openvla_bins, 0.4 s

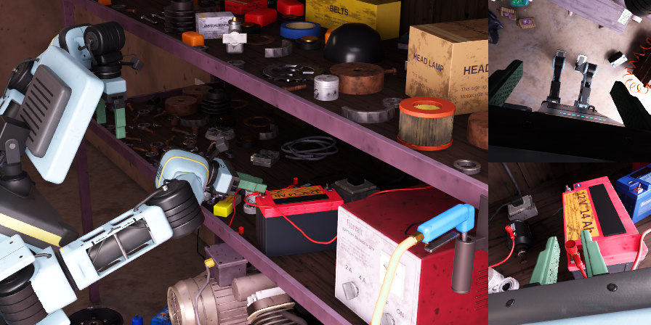R 36 55 1999, 91 23 35, 25 37 -90, 28. L -312 -87 1908, 1 93 38, 50 32 -80, 110. Camera 977, -1 -92 -38

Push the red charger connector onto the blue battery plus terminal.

128 128 128 128 128 128 0 128 128 128 128 128 128 255
